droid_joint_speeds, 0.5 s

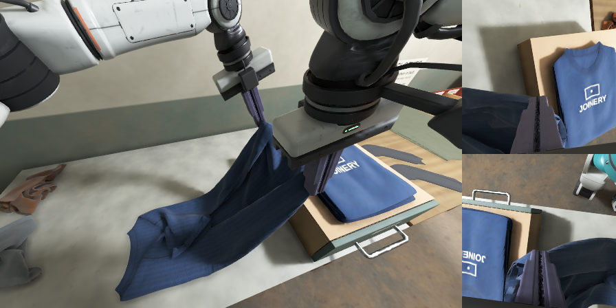R joints 132 31 -99 121 -58 98 -113, 319 -153 1141, 7 -25 -97, -28 93 -26, 3. L joints 111 7 -96 65 118 -73 73, 545 -84 1142, 11 -40 -91, 26 -87 42, 4. Torso joints 401. Base. Head 0 43. Camera 153 0 1376, 73 0 -68, 0 -100 0

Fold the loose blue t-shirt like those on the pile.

[-0.02, -0.08, 0.04, -0.03, 0.03, -0.05, 0.06, 1.00, 0.00, 0.15, 0.01, 0.19, -0.03, 0.04, 0.03, 0.99, 0.000, 0.000, 0.000, 0.000, 0.00, 0.00]
